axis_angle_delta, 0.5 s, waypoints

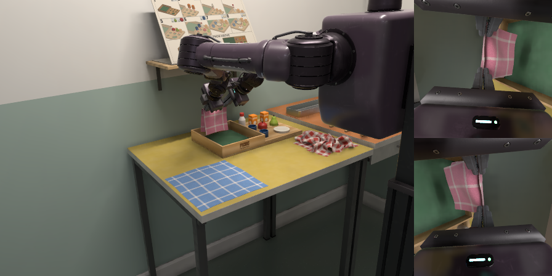R 747 0 152, 76 17 -63, 64 0 77, 3. L 746 89 151, 75 -18 -64, -65 1 -76, 2. Base. Camera -454 793 539, 81 -47 -35, -52 -85 -6

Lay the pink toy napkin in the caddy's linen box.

right position: -7.5 0.0 -8.8; rotation: 0.03 1.00 0.01 11.0; gripper: 0.2
left position: -7.4 -0.1 -8.8; rotation: -0.02 1.00 0.03 11.1; gripper: 0.2
base: 0.0 0.0 0.0
